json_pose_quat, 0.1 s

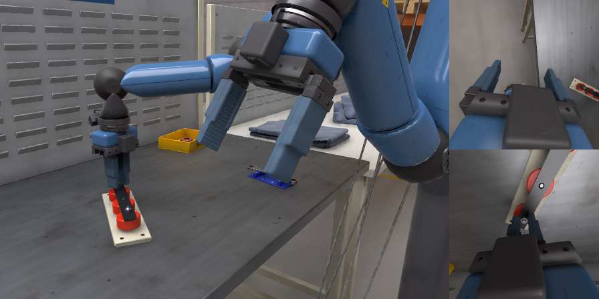R 650 -93 62, -1 0 -100, 63 77 -1, 21. L 444 407 284, 45 24 -86, 53 -85 4, 94. Base. Camera 503 766 391, -11 -95 -28, -99 11 2
{"right": {"position": [0.650, -0.093, 0.062], "rotation": [0.002, -0.335, -0.942, 0.002], "gripper": 0.021}, "left": {"position": [0.444, 0.407, 0.284], "rotation": [0.054, -0.926, -0.271, -0.256], "gripper": 0.094}, "base": [0.000, 0.000, 0.000]}

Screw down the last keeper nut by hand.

{"right": {"position": [0.650, -0.093, 0.061], "rotation": [0.002, -0.332, -0.943, 0.002], "gripper": 0.003}, "left": {"position": [0.444, 0.408, 0.283]}}
